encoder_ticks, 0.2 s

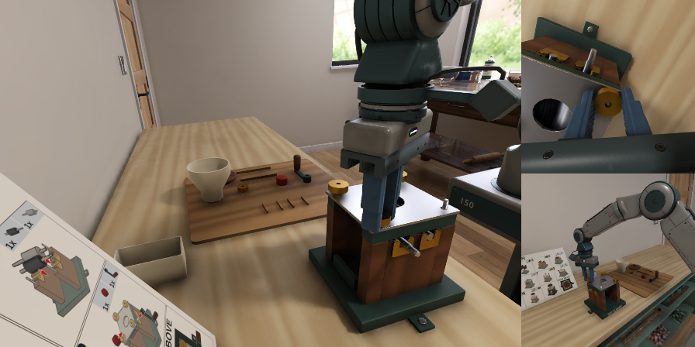R joints -12 31 1 83 -1 66 79, 609 132 156, 0 0 -100, 90 43 0, 27. Torso joints 491. Base. Camera 824 374 342, -25 -89 -39, -95 30 -6
1907,2404,2065,2988,2040,2802,2943,27,491,0,0,2048

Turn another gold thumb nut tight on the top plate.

1900,2402,2054,2990,2046,2802,2984,0,491,0,0,2048
